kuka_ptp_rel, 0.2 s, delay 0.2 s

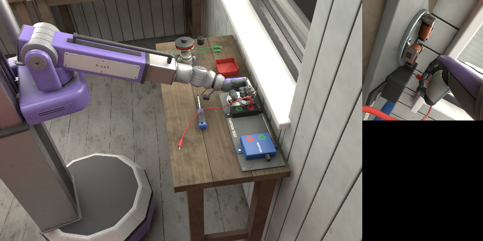R joints 15 69 84 -109 -25 34, 710 -300 69, 22 -95 -24, 97 22 0, 0, tips 18 38 105, 19 55 104, 7 33 70, -8 29 64, -17 31 57. Torso joints 630. Camera 175 -1084 950, 21 66 -72, 93 -36 -6

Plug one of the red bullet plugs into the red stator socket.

PTP_REL {A1 0.00, A2 -0.03, A3 0.2, A4 -0.07, A5 -0.01, A6 0.07}
